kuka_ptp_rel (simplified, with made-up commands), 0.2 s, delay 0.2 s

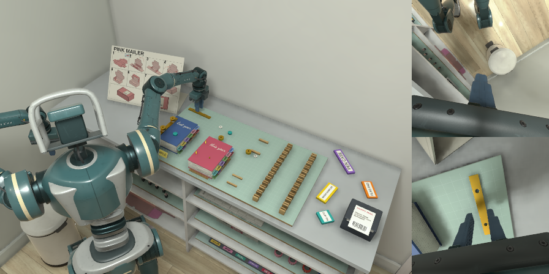R joints 109 24 117 56 -125 -73 82, 423 -641 55, 0 1 -100, 46 -89 -1, 26. L joints 131 34 -112 123 -60 75 -121, 331 100 155, 0 0 -100, 34 94 0, 0. Torso joints 266. Base. Camera -882 12 1233, 64 -34 -69, -46 -89 1

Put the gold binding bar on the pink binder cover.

R: PTP_REL {A1 -1.77, A2 0.63, A3 0.68, A4 -1.07, A5 0.92, A6 0.64, A7 0.14}
L: PTP_REL {A1 0.01, A2 0.08, A3 -0.01, A4 0.06, A5 -0.02, A6 -0.01, A7 -0.01}
